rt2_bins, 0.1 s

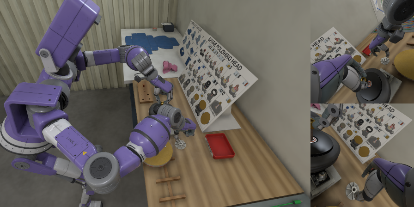R 605 -206 61, 1 -2 -100, 93 36 0, 32, tips 16 15 124, 15 78 125, 6 44 74, -10 40 66. L 533 -55 151, 0 0 -100, -94 34 0, 11, tips 15 -33 124, 24 -59 125, 6 -59 125, -10 -42 58. Base. Camera 369 -699 703, 15 75 -65, 98 -17 3

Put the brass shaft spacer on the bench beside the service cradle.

0 128 128 128 128 128 128 172 128 128 128 128 128 128 128 128 128 128 128 128 128 129 131 128 128 128 255 128 128 128 128 128 128 128 128 128 128 128 128 128 128 128
